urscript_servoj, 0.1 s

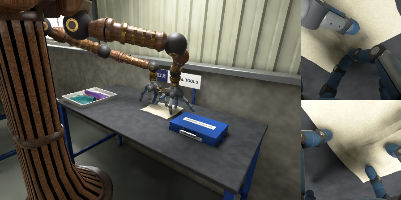R joints 52 82 -118 88 82 -61 21, 691 -367 30, 0 0 -100, 94 33 0, 100, tips 0 -60 179, 146 0 157, 0 60 179, -146 0 157. L joints -2 67 -92 64 69 -79 84, 675 -178 37, 0 0 -100, -97 -25 0, 0, tips 0 7 175, 116 0 177, -1 -10 172, -116 0 177. Torso joints 419. Base. Camera -353 -1090 579, 69 63 -36, 68 -74 1
servoj([0.9029, 1.4374, -2.0646, 1.5325, 1.4301, -1.0719, 0.3601]) # right
rq_move(124) # right
set_thumb([0.000, -0.060, 0.179]) # right
set_index([0.146, 0.000, 0.157]) # right
set_middle([0.000, 0.060, 0.179]) # right
set_ring([-0.146, 0.000, 0.157]) # right
servoj([-0.0347, 1.1659, -1.6017, 1.1249, 1.2117, -1.3722, 1.4583]) # left
rq_move(255) # left
set_thumb([0.000, 0.007, 0.175]) # left
set_index([0.116, 0.000, 0.177]) # left
set_middle([-0.001, -0.010, 0.172]) # left
set_ring([-0.116, 0.000, 0.177]) # left
set_torso([0.419])
set_base([0.000, 0.000, 0.0000])

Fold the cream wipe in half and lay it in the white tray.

servoj([0.9007, 1.4333, -2.0651, 1.5263, 1.4288, -1.0707, 0.3575]) # right
set_index([0.146, 0.000, 0.158]) # right
set_ring([-0.147, 0.000, 0.157]) # right
set_thumb([0.000, -0.011, 0.162]) # left
set_middle([0.000, 0.012, 0.157]) # left
